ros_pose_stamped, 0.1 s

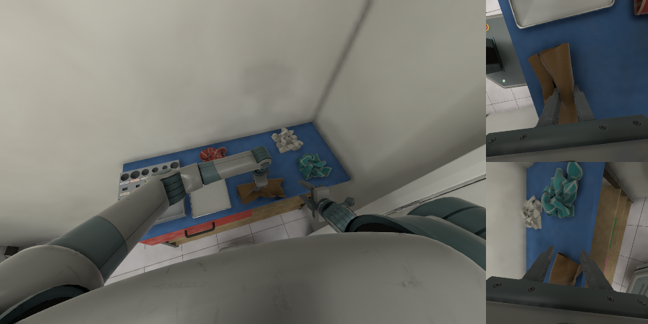R 366 -346 873, 71 1 -71, -71 0 -71, 61. L 455 -155 806, 0 0 -100, 100 1 0, 27. Base. Head -12 58. Camera 121 -17 1610, 52 -11 -85, -21 -98 0
right_pose: {position: {x: 0.3663, y: -0.3464, z: 0.8726}, orientation: {x: -0.655, y: 0.651, z: -0.270, w: 0.272}}
right_gripper: {position: 0.0605}
left_pose: {position: {x: 0.4545, y: -0.1546, z: 0.8064}, orientation: {x: -0.705, y: -0.709, z: 0.000, w: 0.003}}
left_gripper: {position: 0.0270}
base: {forward: 0.0000, left: 0.0000, turn_left: 0.000}
head: {pan: -0.210, tilt: 1.014}

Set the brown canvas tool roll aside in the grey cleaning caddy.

right_pose: {position: {x: 0.3658, y: -0.3462, z: 0.8729}, orientation: {x: -0.655, y: 0.651, z: -0.270, w: 0.272}}
left_pose: {position: {x: 0.4547, y: -0.1544, z: 0.8233}, orientation: {x: -0.705, y: -0.709, z: -0.001, w: 0.000}}
left_gripper: {position: 0.0177}
base: {forward: 0.0000, left: 0.0001, turn_left: 0.000}
